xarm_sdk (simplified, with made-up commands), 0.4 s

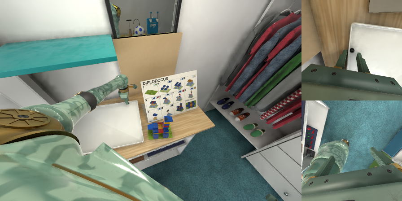R 247 -329 -4, 0 0 -100, 0 -100 0, 110. L 493 496 33, 1 -1 -100, -81 -59 0, 30. Base. Head 31 47. Camera 112 41 646, 58 35 -73, 51 -86 0
right.set_servo_cartesian([246.6, -329.1, -4.5, -180.0, 0.0, 0.0])
right.set_gripper_position(850)
left.set_servo_cartesian([492.6, 496.5, 33.4, -179.9, -0.8, -53.8])
left.set_gripper_position(236)
base.move(0.0, 0.0, 0.0)
head.move(31.0, 47.0)

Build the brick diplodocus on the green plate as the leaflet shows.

right.set_servo_cartesian([246.4, -329.1, -4.3, -180.0, 0.0, 0.0])
left.set_servo_cartesian([492.5, 496.7, 19.9, -179.9, -0.7, -53.8])
base.move(0.1, -0.1, 0.0)
head.move(30.8, 47.0)
